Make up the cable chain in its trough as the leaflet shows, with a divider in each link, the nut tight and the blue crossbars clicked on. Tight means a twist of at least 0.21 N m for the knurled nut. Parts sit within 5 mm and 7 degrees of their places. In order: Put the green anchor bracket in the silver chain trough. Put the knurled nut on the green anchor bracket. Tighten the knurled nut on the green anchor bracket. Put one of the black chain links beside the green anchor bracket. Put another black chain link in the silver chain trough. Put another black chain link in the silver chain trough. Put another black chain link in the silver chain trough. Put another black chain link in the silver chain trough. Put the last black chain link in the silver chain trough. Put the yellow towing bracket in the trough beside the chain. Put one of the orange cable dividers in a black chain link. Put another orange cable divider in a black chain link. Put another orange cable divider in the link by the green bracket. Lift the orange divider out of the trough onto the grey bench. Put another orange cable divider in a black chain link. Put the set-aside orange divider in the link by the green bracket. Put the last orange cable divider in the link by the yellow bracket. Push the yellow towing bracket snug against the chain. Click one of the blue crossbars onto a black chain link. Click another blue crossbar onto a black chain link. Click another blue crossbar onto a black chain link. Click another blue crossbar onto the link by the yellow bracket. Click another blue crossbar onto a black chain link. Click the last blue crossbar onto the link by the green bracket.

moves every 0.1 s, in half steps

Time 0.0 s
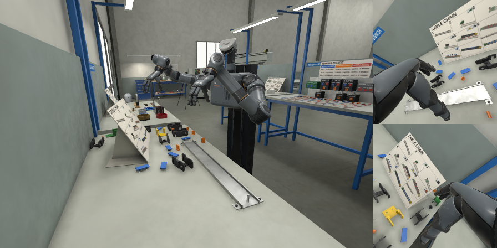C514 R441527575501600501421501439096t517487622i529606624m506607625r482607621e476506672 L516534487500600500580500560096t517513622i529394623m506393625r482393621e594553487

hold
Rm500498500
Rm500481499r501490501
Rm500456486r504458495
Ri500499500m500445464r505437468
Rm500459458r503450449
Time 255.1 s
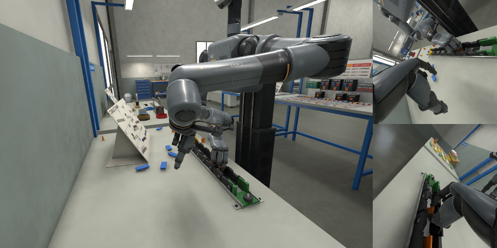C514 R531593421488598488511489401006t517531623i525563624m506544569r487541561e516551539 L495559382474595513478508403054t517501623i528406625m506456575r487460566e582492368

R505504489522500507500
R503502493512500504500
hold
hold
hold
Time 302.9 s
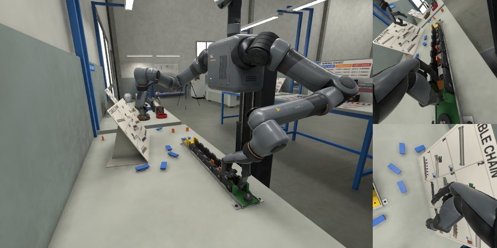C514 R447554512536581546448558438025t517517623i526575625m506544575r487541566e483516583 L539590394489599497563504422020t517479624i526428625m506456575r487460567e630517415

hold
L499500503i500499499
hold
L498500504
L499500506
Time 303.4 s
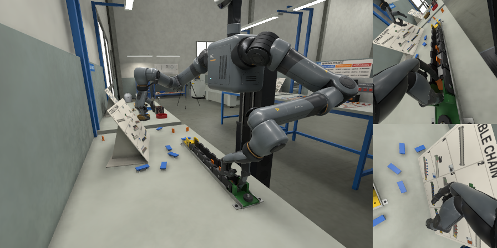C514 R447554512536581546448558438025t517517623i526575625m506544575r487541566e483516583 L539590394490599497563504422020t517479624i526428624m506456575r487460567e630517415

L497500507i500500501
L497500507
L497500507
L499502506
L499502506
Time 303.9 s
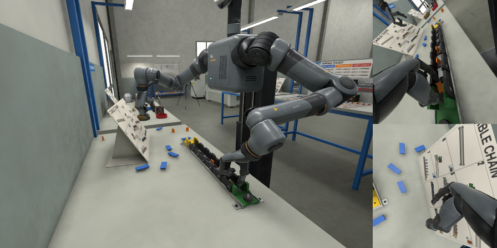C514 R447554512536581546448558438025t517517623i526575625m506544575r487541566e483516583 L538590396490599497563504422020t517479624i526428625m506456575r487460567e630518415

L498502508
L498502508
L497502507
L497504507
L498504504
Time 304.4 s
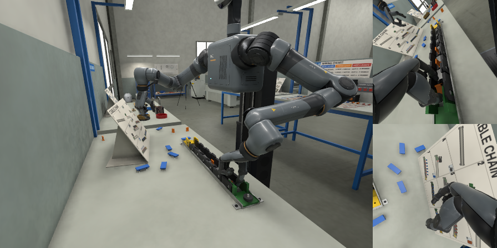C514 R447554512536581546448558438025t517517623i526575625m506544575r487541566e483516583 L537591398490599497563504422020t517479624i526428625m506456575r487460567e630518416

L498504504
L498506504
L499506503
hold
hold
hold
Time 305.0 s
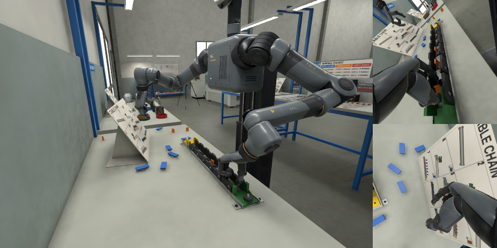C514 R447554512536581546448558438025t517517623i526575625m506544575r487541566e483516583 L537592399489599497563504422020t517479624i526428625m506456575r487460567e630518416

L500494500
L501488497
L503484493
L503484491
L504490485
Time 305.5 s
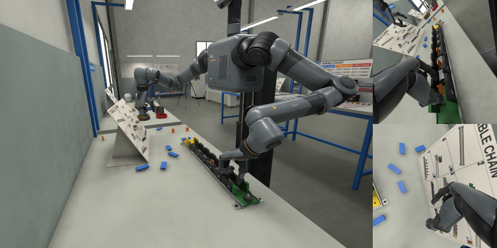C514 R447554512536581546448558438025t517517623i526575625m506544575r487541566e483516583 L538589397489599497563504422020t517479624i526428625m506456575r487460567e631517415

L505496482
L506500484
L505502487
L503504493
L501506497
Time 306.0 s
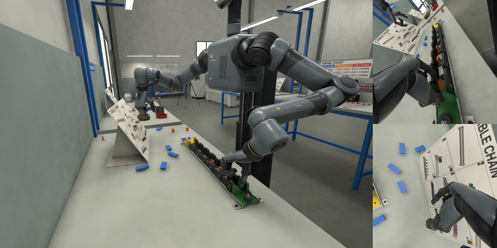C514 R447554512536581546448558438025t517517623i526575625m506544575r487541566e483516583 L539589394489599497563504422020t517479624i526428625m506456575r487460567e630517414

L500506500
L500506500
hold
hold
L501502502
L499502503
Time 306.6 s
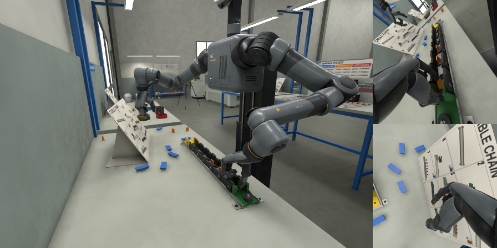C514 R447554512536581546448558438025t517517623i526575625m506544575r487541566e483516583 L539590394489599497563504422020t517479624i526428625m506456575r487460567e630517414

L499502506
L497502507
L497502507
L497502507i500500499
hold
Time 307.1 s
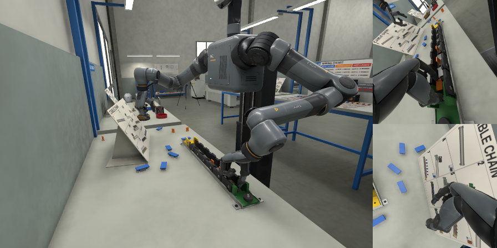C514 R447554512536581546448558438025t517517623i526575625m506544575r487541566e483516583 L538590395489599497563504422020t517479624i526428625m506456575r487460567e630518415

hold
hold
Li500500501
hold
L501502502
